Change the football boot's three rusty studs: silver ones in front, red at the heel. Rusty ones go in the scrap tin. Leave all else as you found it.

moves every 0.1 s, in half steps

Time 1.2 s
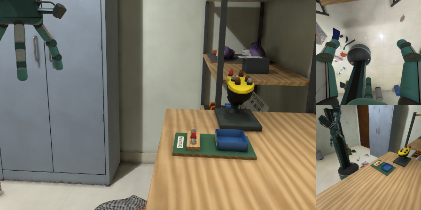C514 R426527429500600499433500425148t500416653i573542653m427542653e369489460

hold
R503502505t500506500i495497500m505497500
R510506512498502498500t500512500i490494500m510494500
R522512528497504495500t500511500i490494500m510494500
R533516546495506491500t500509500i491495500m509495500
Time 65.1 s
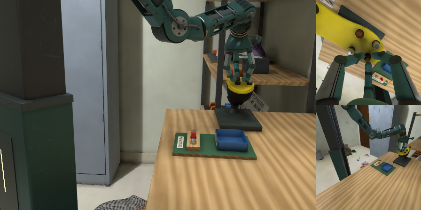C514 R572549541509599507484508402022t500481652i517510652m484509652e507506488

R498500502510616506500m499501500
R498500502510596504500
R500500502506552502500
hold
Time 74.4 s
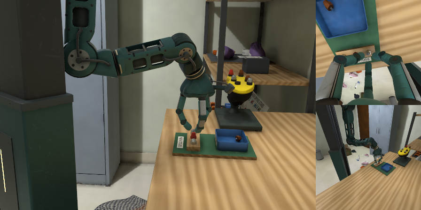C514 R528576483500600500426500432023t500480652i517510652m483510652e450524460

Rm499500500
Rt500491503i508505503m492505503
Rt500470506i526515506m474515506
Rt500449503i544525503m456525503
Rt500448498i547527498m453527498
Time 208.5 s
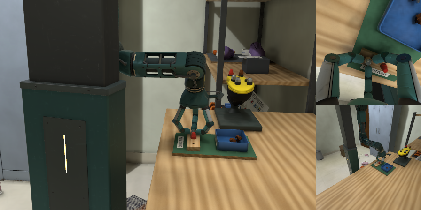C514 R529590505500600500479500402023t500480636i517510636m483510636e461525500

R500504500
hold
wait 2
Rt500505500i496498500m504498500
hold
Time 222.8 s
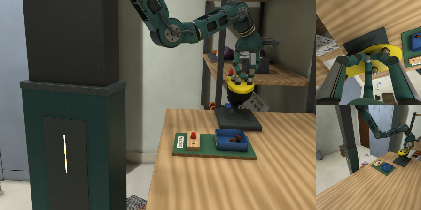C514 R584549552505600502417505445016t500484652i513508652m486508653e507510517

R500500500496412500500i503502499m497501499
R498502499495388497500t500498500
R500500500495382497500
R500500500495382497500i501501501
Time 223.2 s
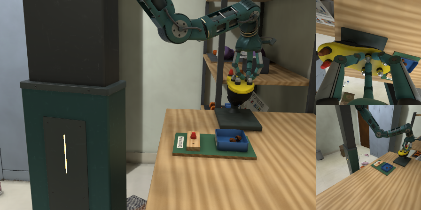C514 R583550552505600501472503404021t500481652i516509651m483510652e514506515

R502498501496384498500
R502500501496384498500t500499500
R502498501495386497500
R500498500495386497500m500500501
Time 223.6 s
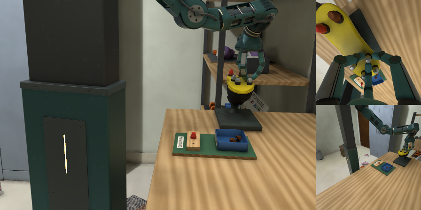C514 R584550552505600502550499414023t500480652i517510652m483510652e526494518

R500498500494392499500i501500500
R499500502497428501500
hold
R498502499500494500500
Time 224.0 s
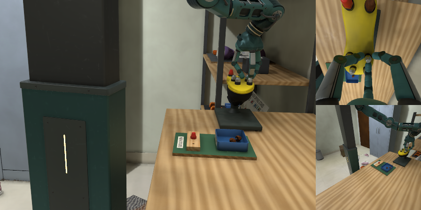C514 R584549552504600502587497451023t500480652i517510652m483510653e534480522

hold
hold
R500500500500502500500t500502500i498499500m503498500
R500500500500504500500t500505500i496497500m505497500
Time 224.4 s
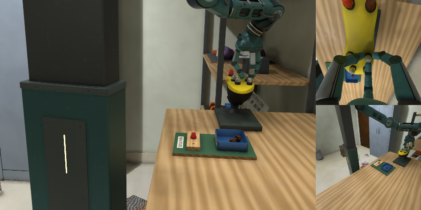C514 R583549552505600502587497451023t500480652i517510652m483510653e534480522

R500502500500504500500
R500502500500512500500t500505500i495497500m505497499
R500500500502548501500t500501500i495497500
R500500500504588502500t500499500i495497500m501499499
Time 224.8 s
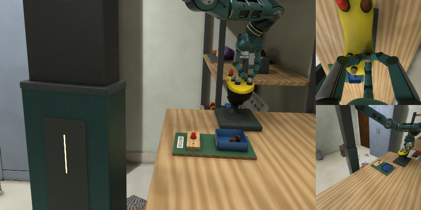C514 R584549552505600502579497439014t500484653i513507653m487508653e532484521

R500502500505610503500t500505498i496498497m506496497
R498502499506616501500t500510496i491495494m511493494
R497500501506618501500t500513494i488493492m516491491
R497500501505616503500m515491491
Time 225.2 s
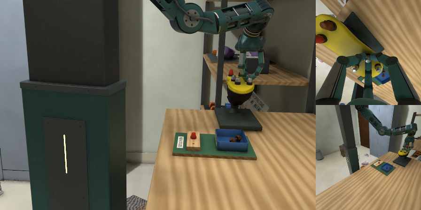C514 R584550552505600501511501401012t500485653i512507652m488507653e520501516

R499500502505616503500
R500500500506616501500
R500500500506616501500i488493493m514491492
R499500502506608501500
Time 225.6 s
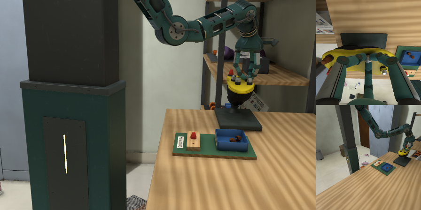C514 R583550552504600502435504424011t500485652i511507652m488507653e509509516

R501498503504572500500
hold
hold
hold
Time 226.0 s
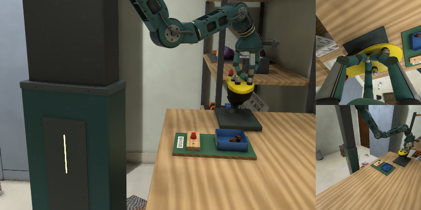C514 R583550552505600502415505448011t500485652i511507652m488507653e507510518

Rt500506497i494496496m507495496
R502498501500496500500t500499500i499500500m501500500
Ri501500500m499500500
R502498501499488502500t500498500i501501500m499501500
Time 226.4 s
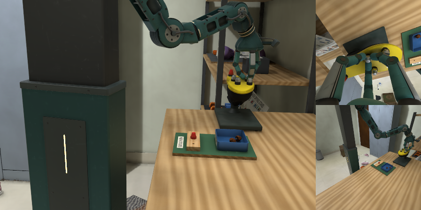C514 R583549552505600502416506447015t500484653i513507653m486508653e507510517

R500500500496452500500t500498500i502501500m499501500
R500500500494410499500t500497500i502501500m498501500
R500500500494388499500i503502500m497502499
R500500500496384498500
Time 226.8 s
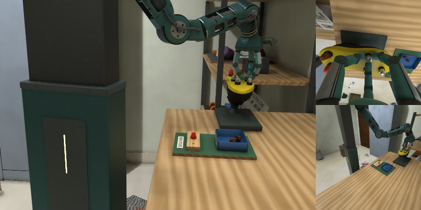C514 R583549552505600501462503408020t500481653i515509652m484509653e511508516

R500500500496384498500
R500500500496382498500
R502498501496384498500
R502500501494384499500
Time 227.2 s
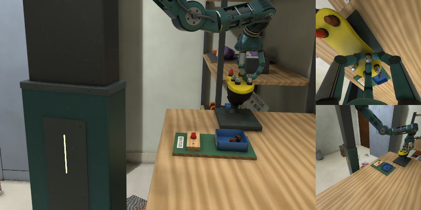C514 R583550552505600502541500409022t500481653i517510653m483510652e523498517

R502500501494386499500i501500500
R502498501495392497500
R497498501498428499500t500499500
hold
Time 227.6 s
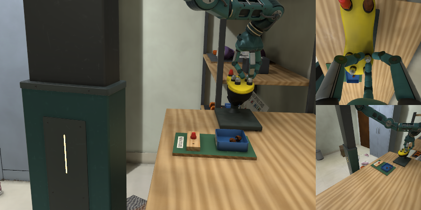C514 R584549552505600502587497450023t500480653i517510653m483510652e533482522

hold
R500500500500500500500
hold
hold
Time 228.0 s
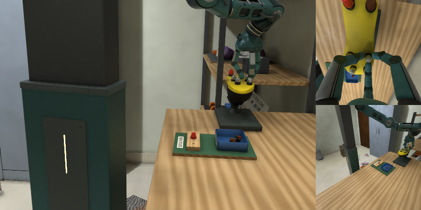C514 R583549552505600502587497451024t500480653i517510653m483510652e534480522

hold
hold
R500500500500502500500t500505500i496497500m504498500
hold
R500500500500504500500t500505500i495497500m504498500
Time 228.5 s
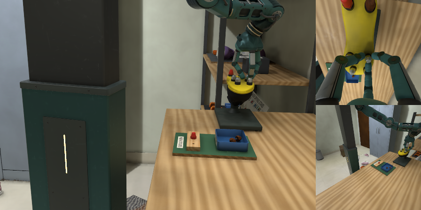C514 R583550552505600502587497450018t500483653i515509653m485509652e534480522

R500500500500512500500t500505500i495497500m504498500
R501500498502548501500t500501500i495497500m504498500
R501502498504588502500t500503498i497498498m503498498
R499502497506612501500t500508496i492496495m508495495
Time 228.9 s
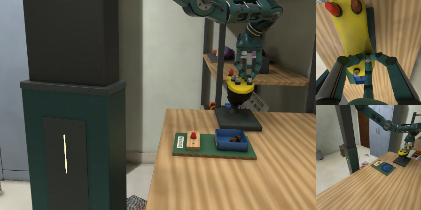C514 R584549552505600501567498426014t500484653i512507654m487508653e530489519

R498502499506616501500t500512494i488493492m512493492
R498500499506616501500t500512494i487492492m513492493
R500500500505616503500m512493493
R500500500505616503500
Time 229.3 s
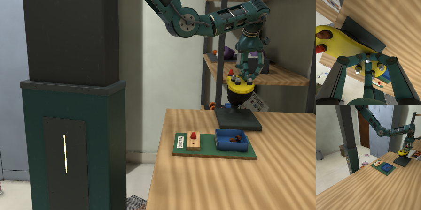C514 R584550552504600501491502400011t500485652i511507652m488507652e517503515

R500500500506616501500
R500500500506616501500
R499500502506608501500
R501498503504570500500
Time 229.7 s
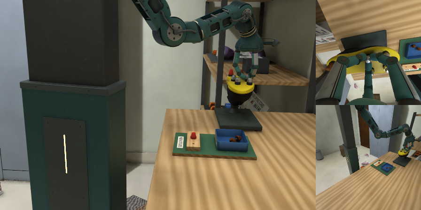C514 R583550552504600502422504437011t500485652i511507652m488507652e508510517

R502498501503530499500
hold
hold
Rt500508496i491494495m509494495
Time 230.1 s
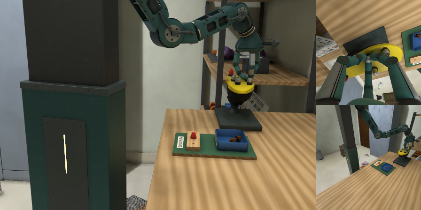C514 R583550552505600502415506448011t500485652i511507652m487507652e507510517

R500498500498496499500t500503499i497498499m503498499
Rt500499500i501500500m499500500
R500498500499488502500t500499500i501501500
R500498500497452501500t500498499i501501499m499501499
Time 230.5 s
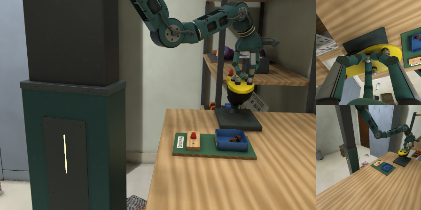C514 R583549552505600502418505443015t500484653i513508653m486508652e507510517

R500500500496410500500t500498499i502501499m498501499
R500500500495388497500t500497500i503502500m497502500
R500500500496384498500
R500500500496384498500i501501500m499500500
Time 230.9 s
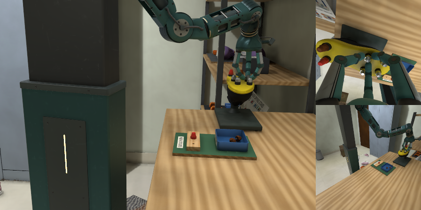C514 R583550552505600502481503402021t500481652i516509652m483510652e514506515

R502500501495382497500i502501500
R502500501495382497500m499500500
R502498501494384499500t500499500
R500498500494388499500
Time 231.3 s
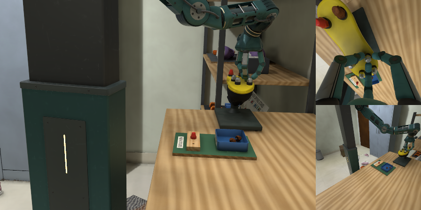C514 R584550552505600501559498419023t500480652i517510652m483510652e526494518

R500498500496394498500
R499500502498428499500
R499500502497468501500
hold
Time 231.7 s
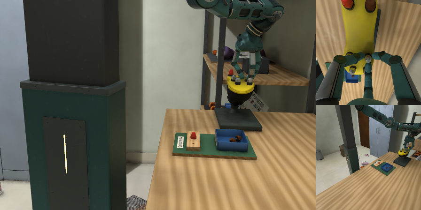C514 R584550552505600502587497451023t500480652i517510652m483510652e534480522

R500498500500500500500
R498500499
hold
hold
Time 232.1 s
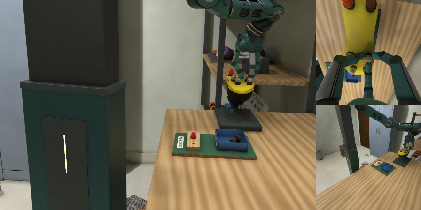C514 R583550552505600502587497451023t500480652i517510652m483510652e534480522

hold
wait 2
R502498501
hold
hold
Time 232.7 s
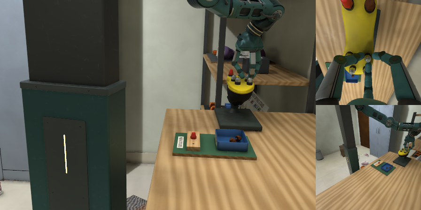C514 R584549552505600502587497451023t500480652i517510652m483510652e534480523

hold
R498502499500502500500t500504500i497498500m503498500
Rt500505500i496498500
R498502499500502500500t500505500
R500500500500510500500t500505500i496498500m503498500
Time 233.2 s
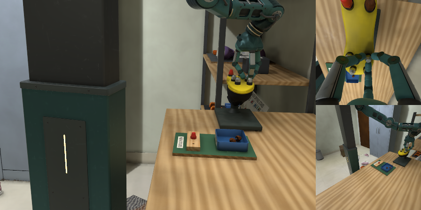C514 R583550552505600502586497450017t500484653i514508652m485508652e534481522

R500500500502548501500t500500499i496498501m503498501
R501500498504590502500i498499500m503498500
R501502498506612501500t500504498i498499498m502499498
R500500500506616501500t500510497i493496495m507496495
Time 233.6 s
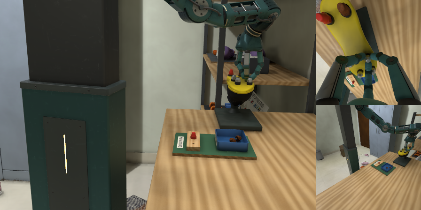C514 R584550552505600501550499413015t500483652i513507653m487508653e526493518

R497500501506616501500t500514495i488493493m511493493
R498500499505616503500i488492493m513492493
R498500499505616503500m512492493
R498500499506616501500
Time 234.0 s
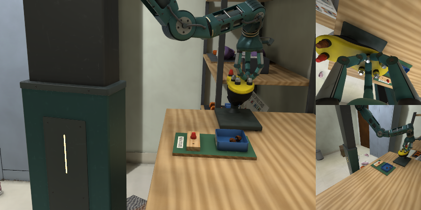C514 R584550552504600501471502404012t500486653i512507652m487507652e514506515

R498500499506618501500m512492493
R499500502506608501500
R499500502504570500500
hold
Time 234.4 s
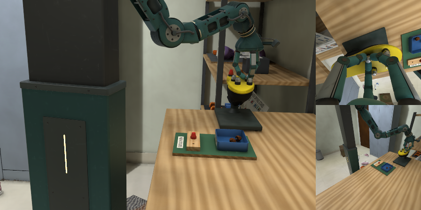C514 R583550552505600502416506446012t500486653i512507652m487507652e507510517

R502498501500506500500
Rt500508496i493495496m508494496
Ri493495496m508494495
Rt500507497i494496497m507495496
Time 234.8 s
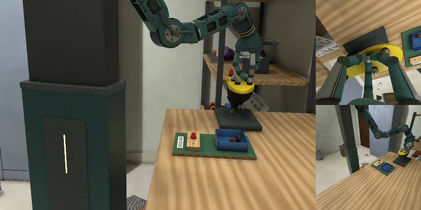C514 R584550552505600502415505448012t500486653i512507652m487508652e507510518

R500500500500498500500t500502499i498498499m502498499
R500498500500496500500t500499500i500500499m499500500
Rt500499500i501500500
R500498500500490500500t500498500i501501500m499501500
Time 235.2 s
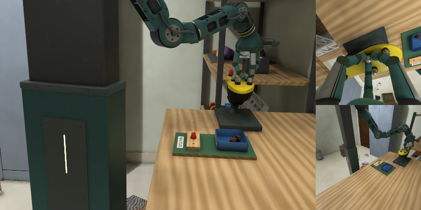C514 R584550552505600502416505446015t500484653i513508652m485508652e507510518

R499500502497452501500t500498500i502501500m498501500
R498500499494412499500t500497500i503502500m497502500
R500500500495388497500m498501500
R501500498496384498500t500498500
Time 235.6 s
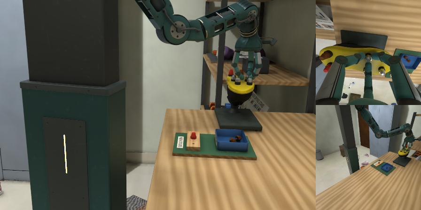C514 R583549552505600502462503408021t500481653i516509652m483510652e511508516

R503500499496384498500
R502500501495382497500
R501500503495382497500i501501500
R502498501495384497500
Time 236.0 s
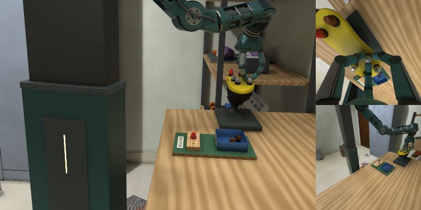C514 R584550552505600502542499409022t500480653i517510652m483510652e523497517

R500498500494386499500
R500500500494392499500
R499500502497428501500
R497500501500470500500
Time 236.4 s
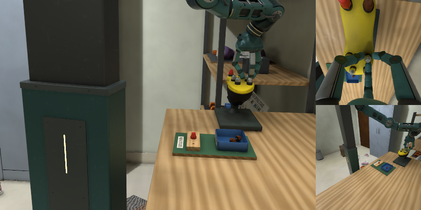C514 R584550552505600502587497450023t500480653i517510652m483510652e534481522

hold
R498500499
hold
hold
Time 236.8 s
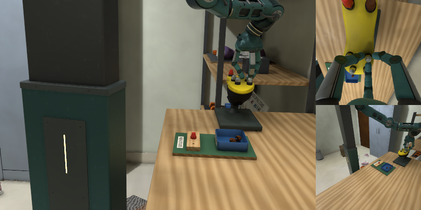C514 R583549552505600502587497451023t500480653i517510652m483510652e534481522

Rt500503499i499499500m502499500
R500502500500502500500t500506499i497498500m504498500
R500502500500504500500
R500502500500512500500t500505500i496498500m504498500
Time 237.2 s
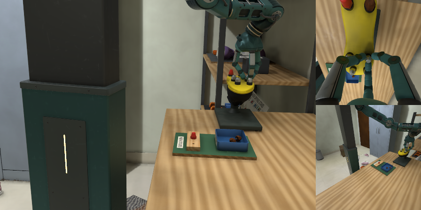C514 R583550552505600502586497449016t500484653i515509652m486508653e534481522

R501500498502546501500t500499500i496498500m504497500
R501500498504584502500m500500499
R501502498505608503500i499499500m500500499
R500502500505614503500t500507498i496498498m505497497
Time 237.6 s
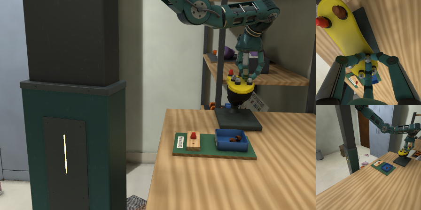C514 R584550552504600501543499410016t500482653i513508653m486508652e527493518

R497502501506616501500t500512496i492495495m511493495
R497500501506616501500t500515493i488493492m515491492
R498500499506616501500t500514494i488493493
R500500500505616503500t500513494
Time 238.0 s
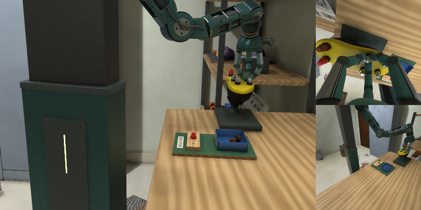C514 R584550552504600501463503407012t500485653i512507651m487507652e514506515

R500500500505616503500
R499500502506612501500i489493494
R499500502505576498500
hold
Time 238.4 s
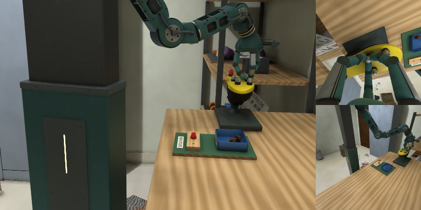C514 R583550552505600502415506447012t500485653i512507651m487507652e507510517

R502498501500506500500
hold
hold
R500498500500498500500t500510495i491494495m511493494
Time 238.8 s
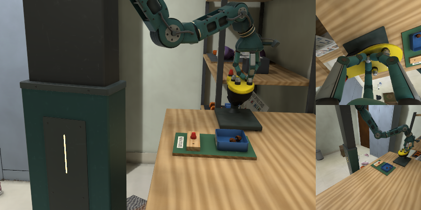C514 R583550552505600502415505448012t500485653i512507651m487507652e507510518

R500498500500496500500t500504498i497498498m504497498
Rt500499500i501500500m499500500
R500498500498490499500t500499500m499501500
R500498500496452500500t500498500i501501500m499501500
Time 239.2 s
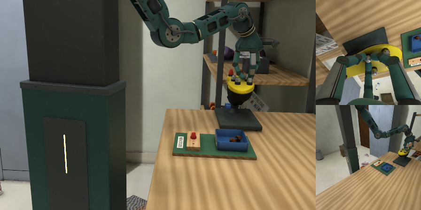C514 R583550552505600502419505442016t500484653i513508652m486508653e507510517

R500500500496412500500t500498500i502501500m498501500
R500500500496390498500t500496500i503502500m497502500
R500500500496384498500t500497500m498501500
R501500498495382497500
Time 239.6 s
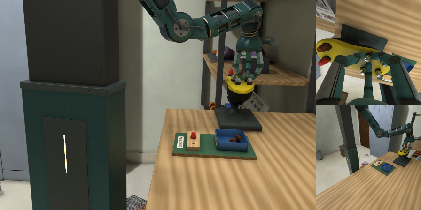C514 R583550552505600502481502402022t500480653i516509652m483510653e514506515

R503500499495382497500
R502500501495384497500m499500500
R501498503496386498500
R499500502496386500500i501500501
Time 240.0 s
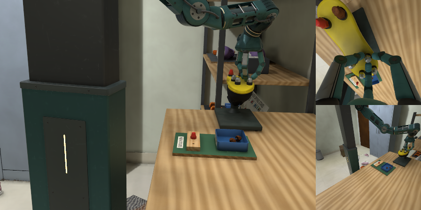C514 R584550552505600502559499419023t500480653i516509652m483510653e526494518

R500500500494392499500
R499498502496428498500
R499498502498468499500
R498502499
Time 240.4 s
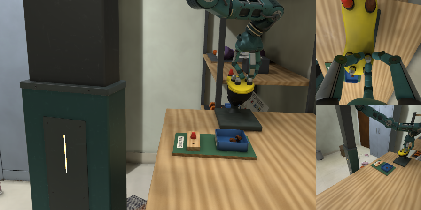C514 R584550552505600502587496451023t500480653i517510653m483510653e534481523

hold
Rt500503500i497498500m502499500
R500500500502504501500t500506500i495497500m505497500
hold
